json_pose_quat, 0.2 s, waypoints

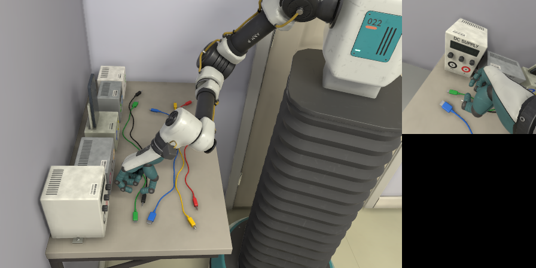R 351 -476 50, 31 8 -95, 22 -97 0, 9, tips 17 30 106, 18 64 107, 6 43 74, -10 40 67, -21 39 60. Base. Camera 902 -212 786, -74 -15 -65, -27 96 9
{"arm": {"position": [0.351, -0.476, 0.050], "rotation": [0.020, -0.981, -0.111, -0.159], "gripper": 0.009, "thumb": [0.017, 0.030, 0.106], "index": [0.018, 0.064, 0.107], "middle": [0.006, 0.043, 0.074], "ring": [-0.010, 0.040, 0.067], "little": [-0.021, 0.039, 0.060]}, "base": [0.000, 0.000, 0.000]}

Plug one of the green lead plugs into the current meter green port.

{"arm": {"position": [0.351, -0.479, 0.040], "rotation": [0.017, -0.984, -0.142, -0.109], "index": [0.017, 0.064, 0.107]}}
